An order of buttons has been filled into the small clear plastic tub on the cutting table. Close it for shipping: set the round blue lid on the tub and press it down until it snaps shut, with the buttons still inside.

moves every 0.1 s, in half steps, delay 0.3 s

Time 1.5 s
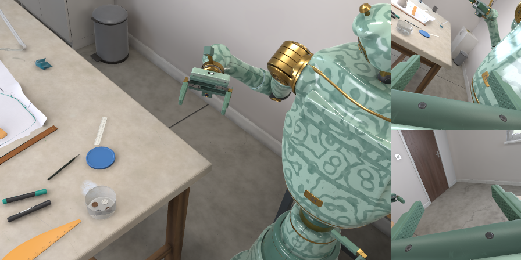C545 R522693466480506402402497520110e593727536 L595727382438507578571462559110e700715350

hold
R500504500 L500504500
R500516500e503508507 L500516500e500518500
R500534500e503520509 L500532500e500536497
R498546499e505532506 L498546499e500546497
R498554499e509532501 L498554499e498546499
R500552500e510532500 L500552500e498546499
R502544501e506534499 L502546501e501544498
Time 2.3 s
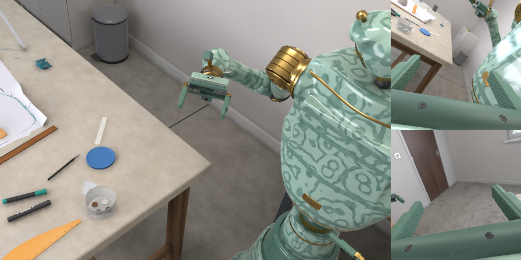C545 R522698466480506402402497520110e594729538 L595732382438507578571462559110e700719350

R500540500e502534497 L500542500e501542496
R500542500e502534497 L500542500e500540497
R500538500e504532498 L500538500e501538496
R502534501e503528502 L502534501e501538496
R502524501e499524504 L502522501e503532492
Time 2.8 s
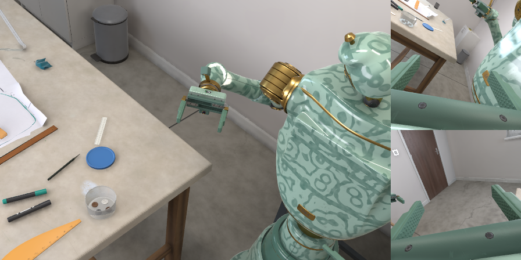C545 R522712466480506402402497520110e596739537 L595746382438507578571462559110e700731349

Re499512504
hold
R500500503
hold
L500502500
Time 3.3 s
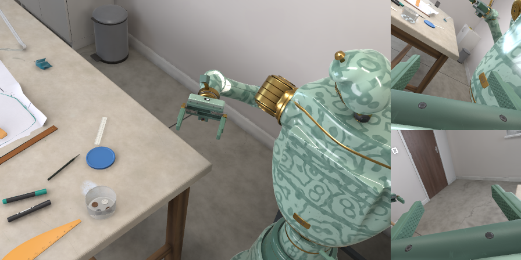C545 R522718466480506402402497520110e596745538 L595752382438507578571462559110e700739348

R497502500
R482514512504504498500
R463530525508508496500
R443546540511512495500
R428556550513516492500
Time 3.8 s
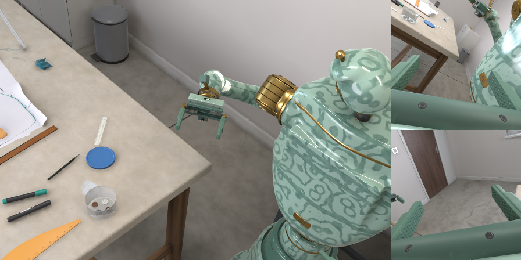C545 R520719467479508403402498521110e596745538 L595752382438507578571462559110e700739348

R422562555514518490500
R419564556516518491500
R418566558516518491500
R419566556516518491500
R419566556516518491500
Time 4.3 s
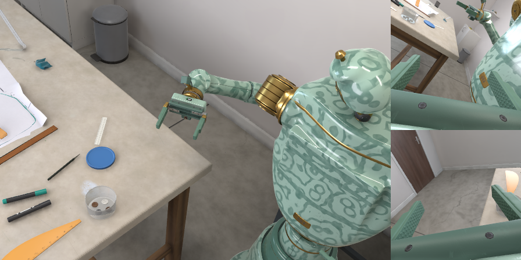C545 R501734480467520408406501534110e589742543 L595752382438507578571462559110e700739348

R421566554517518493500
R419570553519518491500
R418572550517518490500
R420572549516520491500
R421574547517520493500
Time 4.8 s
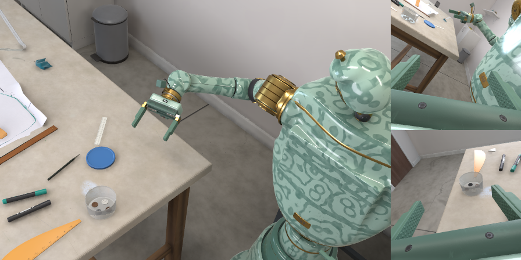C545 R481751493457534417412502547110e579740546 L595752382438507578571462559110e700739348

R423576544517518493500
R424578539516518491500
R425580533516518491500
R432576528512516494500e437512468
R447562519508510496500e447514468
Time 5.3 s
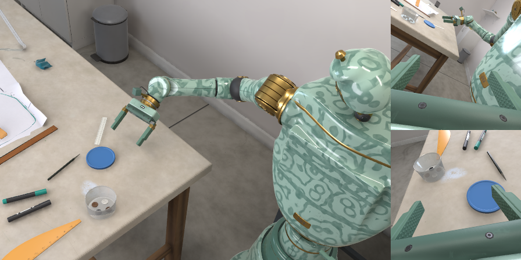C545 R458773506447550432422502562110e559739544 L595752382438507578571462559110e700739348

R464544509
R482522505
hold
hold
hold
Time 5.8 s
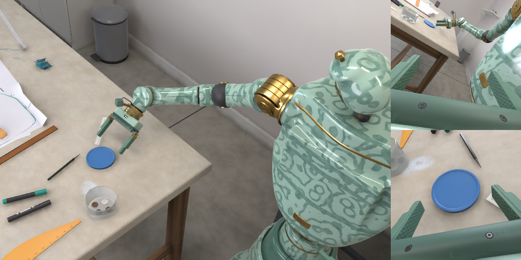C545 R445787511445556439426501567110e547741537 L595752382438507578571462559110e700739348

R492512490
R486524478
R480530466
R476528464
R480520469
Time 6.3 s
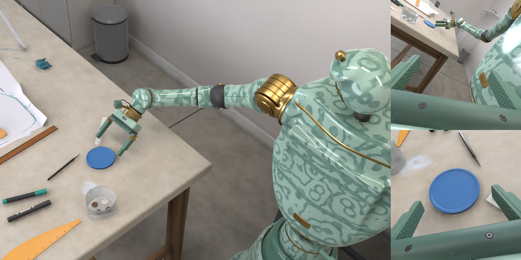C545 R444790509444556439426501568110e545742535 L595752382438507578571462559110e700739348

R484512477
R487506484
R489502488
R492502490
hold
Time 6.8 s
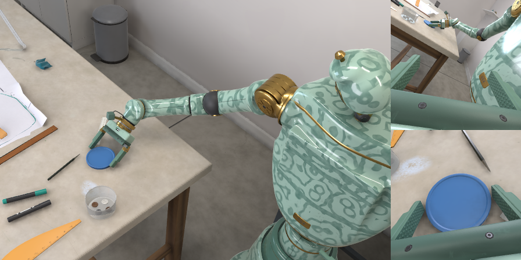C545 R439795502444556439427500568110e540744530 L595752382438507578571462559110e700739348

R498502499500498500460
R498502499500498500460
R500502497500498500460
hold
hold
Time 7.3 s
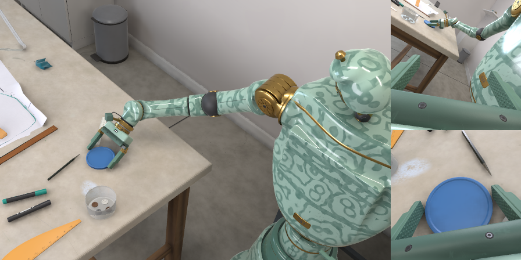C545 R438795500444556439426500568110e538744529 L595752382438507578571462559110e700739348

R500502500500500500490
R500502500500500500490
R500502500500500500490
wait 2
R501482496
R501462488
R503436478
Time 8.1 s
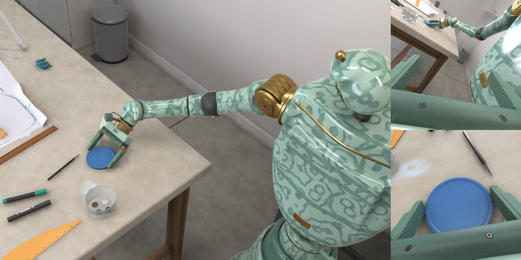C545 R438795500444556439426500567105e538744528 L595752382438507578571462559110e700739348

R508424464e516484526
R510428444
R513440426498500499500
R515464413
R516482404
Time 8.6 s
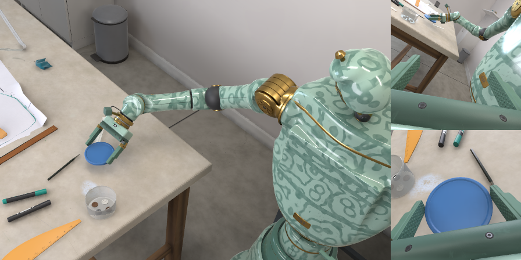C545 R439781494444556439426500568105e541741534 L595752382438507578571462559110e700739348

R518492401e493518478
R520498402e491524472
R519502403e490524466
R516506407
R515510423
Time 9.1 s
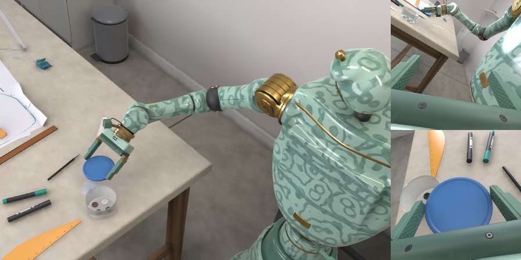C545 R444774466444556439426500568105e540743531 L595752382438507578571462559110e700739348

R511512442
R508510464
R505506482
R503504492
hold
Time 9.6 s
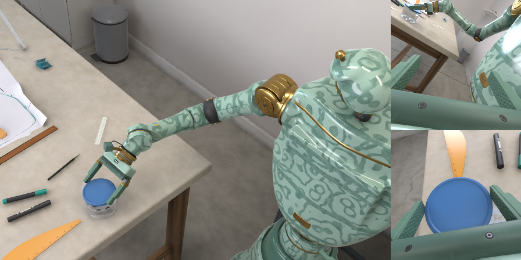C545 R447777448444556439426500568105e538748522 L595752382438507578571462559110e700739348

hold
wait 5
R502506504
R503514507
R504514505
R502512501
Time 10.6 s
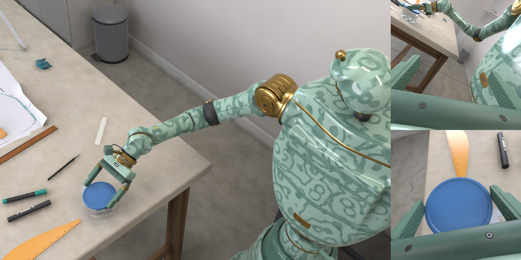C545 R447777447444556439426500567105e538749522 L595752382438507578571462559110e700739348

R502510501
R500510500
R502512501
R500516503
R500516500
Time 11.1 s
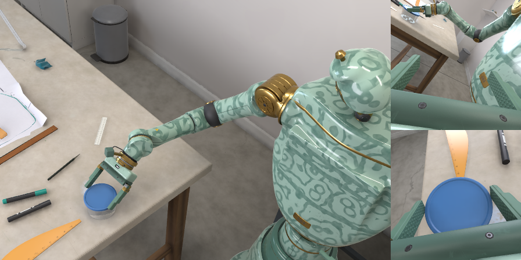C545 R447781447444556438426501567105e539750521 L595752382438507578571462559110e700739348

R500522500
R502528501
R502530501
R502532501
hold
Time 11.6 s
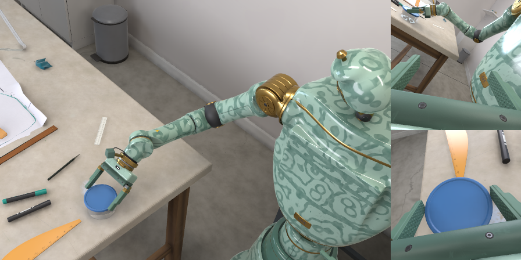C545 R447782448444555438426500567105e540750521 L595752382438507578571462559110e700739348

hold
R502538501
R502542501
R502546501
R502550501
R502550501
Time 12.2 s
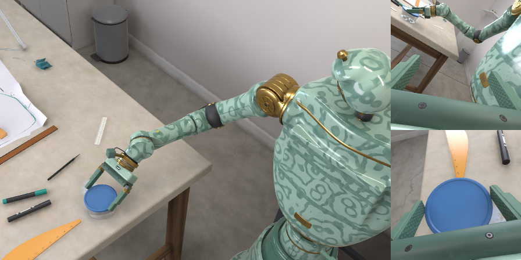C545 R447782447443553438426499567105e540751521 L596752382438507578571462559110e700739348

R502548501
hold
hold
R502532501
R502520501
R502508501
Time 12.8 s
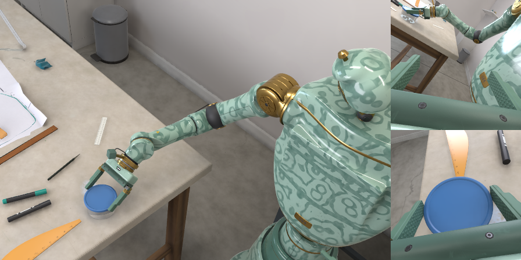C545 R447783447442552437426499567105e540751520 L596752382438507578571462559110e700739348

R502498501
R502490501
R500484500
R500488500
hold
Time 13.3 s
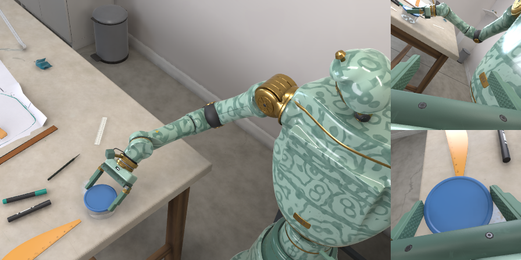C545 R447782448444556439426500568105e539750521 L595752382438507578571462559110e700739348

hold
R500504500
R502508501
R502508501
R500508500
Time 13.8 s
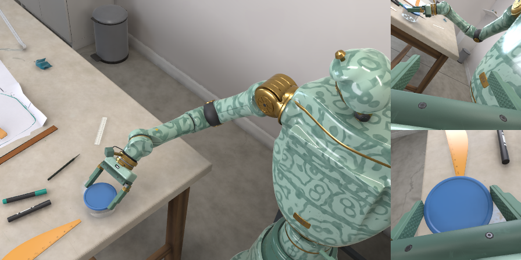C545 R447781448444556439426500567105e539749522 L595752382438507578571462559110e700739348

R500506500
R500504500500500500510
hold
hold
hold
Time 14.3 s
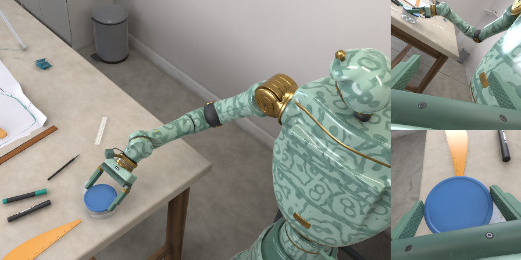C545 R447783448444556439426500567105e539750521 L595752382438507578571462559110e700739348

R503498502
R510488510
R520476521
R529462532
R536450540
R541440543e534480548
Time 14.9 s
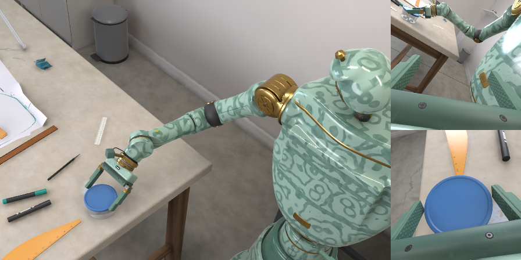C545 R449781449444556439426500568110e541749524 L595752382438507578571462559110e700739348

R540436545
R536438542
R534442538
R528454529
R520468521
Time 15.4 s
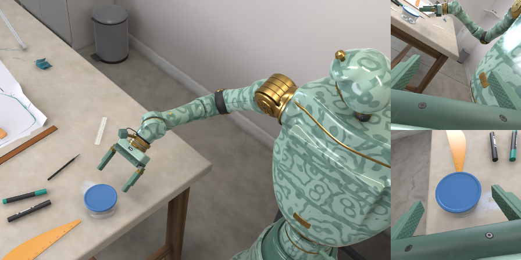C545 R458768459444556439426500568110e548744535 L595752382438507578571462559110e700739348

R509484511500500500500
R502494504
hold
hold
hold
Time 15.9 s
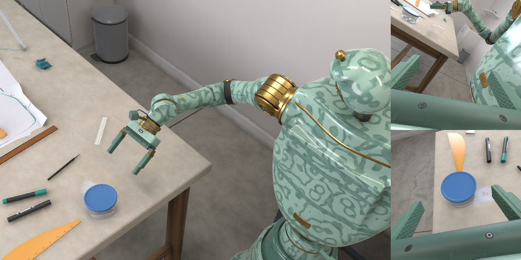C545 R464758466444556439426500568110e553740541 L595752382438507578571462559110e700739348

hold
hold
hold
hold
hold
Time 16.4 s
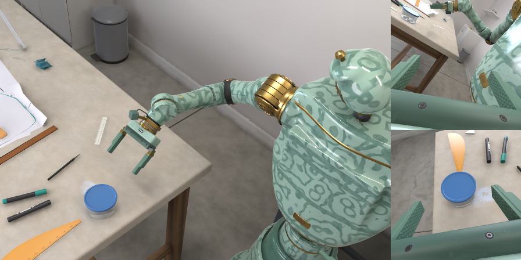C545 R464758466444556439426500568110e553740541 L595752382438507578571462559110e700739348

hold
hold
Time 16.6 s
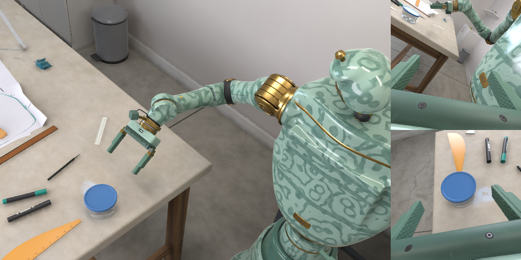C545 R464758466444556439426500568110e553740541 L595752382438507578571462559110e700739348

hold
hold
hold
hold
hold
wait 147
done
